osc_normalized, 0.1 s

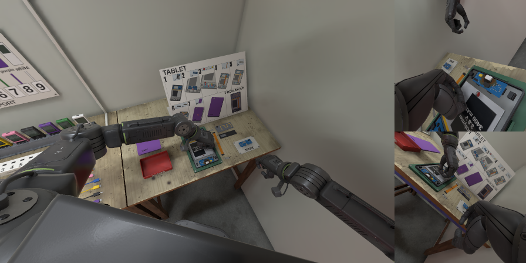R 397 -176 63, 4 3 -100, 83 56 5, 3, tips 14 28 90, 15 51 92, 5 36 62, -8 34 56, -18 32 50. L 469 51 22, 1 -4 -100, -29 96 -4, 0, tips 14 -34 90, 16 -44 91, 5 -36 62, -8 -34 55, -18 -33 50. Base. Head 13 54. Camera 124 16 641, 57 13 -81, 22 -97 0

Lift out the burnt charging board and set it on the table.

[0.000, 0.000, 0.000, 0.000, 0.000, 0.000, 0.92, 0.000, 0.000, 0.000, 0.000, 0.000, 0.000, 0.000, 0.000, 0.000, 0.000, 0.000, 0.000, 0.000, 0.000, 0.000, -0.004, -0.001, 0.029, 0.000, 0.001, 0.014, 1.00, 0.000, 0.000, 0.000, 0.000, 0.000, 0.000, 0.000, 0.000, 0.000, 0.000, 0.000, 0.000, 0.000, 0.000, 0.000, 0.000, 0.000, 0.000, 0.000, 0.000]
